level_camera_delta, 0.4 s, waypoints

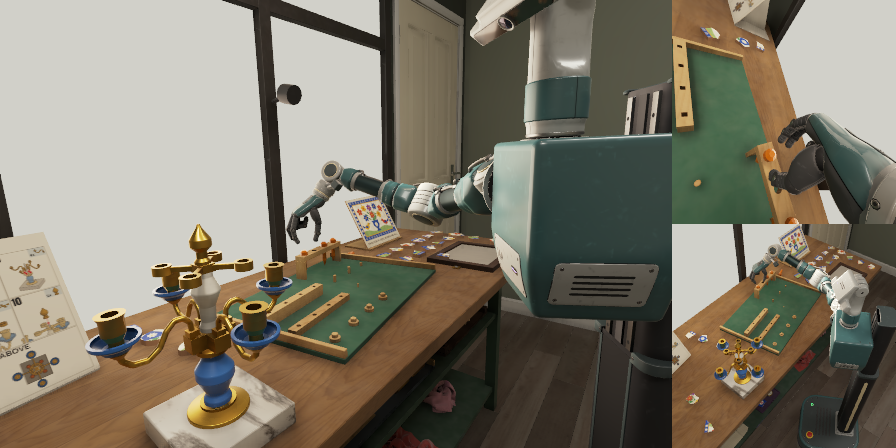R -105 262 1134, 0 100 0, -97 0 -23, 43, tips 15 18 124, 24 75 125, 6 76 125, -10 40 66, -21 39 60. Base. Camera 399, -1 19 98, 100 4 0

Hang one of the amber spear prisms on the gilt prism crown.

R491526495500499500491t500505500i499499500m500497499r500500500l500500500 B500500500
